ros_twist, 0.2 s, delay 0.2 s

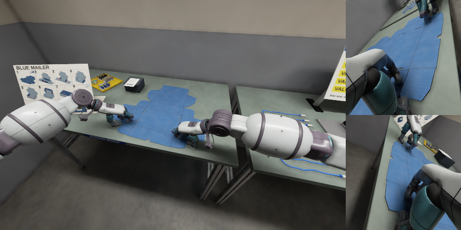R 600 -58 1, 6 11 -99, 53 84 12, 19, tips 24 31 133, 25 86 135, 8 54 93. L 723 291 3, 5 -12 -99, -35 93 -13, 20, tips 24 -30 134, 25 -86 135, 8 -54 93. Base. Camera 203 0 583, 72 0 -70, 0 -100 0

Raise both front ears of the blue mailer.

right_twist: {linear: {x: 0.007, y: -0.117, z: -0.001}, angular: {x: 0.01, y: 0.01, z: 0.27}}
right_gripper: {position: 0.016}
right_thumb: {thumb_x: 0.000, thumb_y: 0.001, thumb_z: 0.005}
right_index: {index_x: 0.000, index_y: 0.000, index_z: 0.000}
right_middle: {middle_x: 0.000, middle_y: 0.000, middle_z: 0.000}
left_twist: {linear: {x: -0.085, y: -0.095, z: 0.001}, angular: {x: 0.02, y: -0.02, z: 0.25}}
left_gripper: {position: 0.016}
left_thumb: {thumb_x: 0.004, thumb_y: -0.005, thumb_z: -0.001}
left_index: {index_x: 0.000, index_y: 0.000, index_z: 0.000}
left_middle: {middle_x: 0.000, middle_y: 0.000, middle_z: 0.000}
cmd_vel: {linear: {x: 0.000, y: 0.000}, angular: {z: 0.00}}
